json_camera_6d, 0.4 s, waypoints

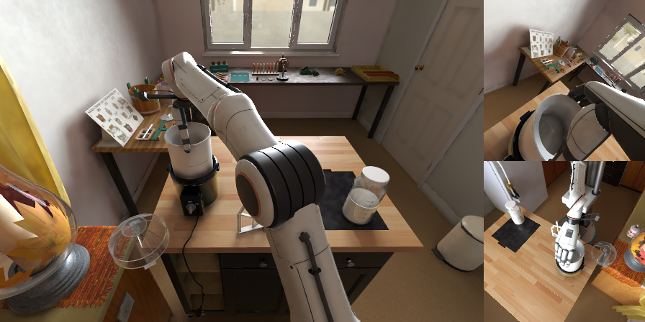R -206 -96 815, 0 79 61, -26 -59 77, 136, tips 25 -24 171, 31 159 171, 5 156 174, -18 152 171, -40 150 144. Base. Head 0 38. Camera 1663, 0 -79 -62
{"arm": {"position": [-0.206, -0.096, 0.815], "rotation": [-0.967, 0.157, -0.202, -0.256, -0.590, 0.766], "gripper": 0.136, "thumb": [0.025, -0.024, 0.171], "index": [0.031, 0.159, 0.171], "middle": [0.005, 0.156, 0.174], "ring": [-0.018, 0.152, 0.171], "little": [-0.040, 0.150, 0.144]}, "base": [0.000, 0.000, 0.000], "head": [-0.002, 0.662]}

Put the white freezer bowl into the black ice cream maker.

{"arm": {"position": [-0.205, -0.040, 0.858], "rotation": [-0.967, 0.159, -0.200, -0.256, -0.592, 0.764], "gripper": 0.136, "thumb": [0.022, 0.005, 0.177], "index": [0.029, 0.135, 0.178], "middle": [0.006, 0.145, 0.175], "ring": [-0.018, 0.148, 0.172], "little": [-0.039, 0.150, 0.144]}, "base": [0.000, 0.000, 0.000], "head": [-0.003, 0.662]}
